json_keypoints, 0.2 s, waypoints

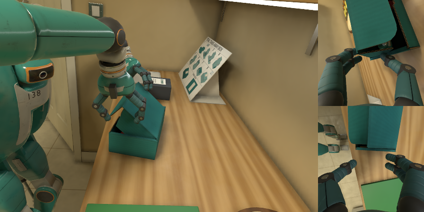R 433 -119 152, 13 22 -97, 99 1 13, 65, tips 0 -42 141, 12 40 142, -12 41 142. L 470 129 129, 55 -63 -56, -46 33 -82, 43, tips 0 30 146, 12 -29 146, -12 -29 147. Base. Camera 516 -632 466, 2 89 -46, 99 3 11
{"right": {"points": [417.7, -145.8, 267.6, 391.0, -119.7, 145.9, 475.2, -118.9, 157.2], "thumb": [0.0, -41.5, 140.8], "index": [11.5, 40.4, 141.9], "middle": [-11.5, 40.7, 141.7]}, "left": {"points": [404.8, 203.7, 195.7, 456.0, 139.1, 103.0, 484.7, 118.3, 154.5], "thumb": [0.0, 30.5, 145.6], "index": [11.5, -29.2, 146.4], "middle": [-11.5, -29.1, 146.8]}, "base": [0.0, 0.0, 0.000]}

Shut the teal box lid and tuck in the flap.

{"right": {"points": [434.8, -116.0, 276.8, 391.0, -98.1, 159.6, 469.7, -106.0, 155.8], "thumb": [0.0, -40.2, 139.3], "index": [11.5, 38.4, 138.9], "middle": [-11.5, 38.6, 138.7]}, "left": {"points": [405.5, 204.2, 195.6, 456.9, 139.4, 103.3, 485.2, 118.9, 154.0], "thumb": [0.0, 30.6, 145.5], "index": [11.5, -27.0, 146.5], "middle": [-11.5, -29.1, 146.9]}, "base": [0.1, -0.4, 0.000]}
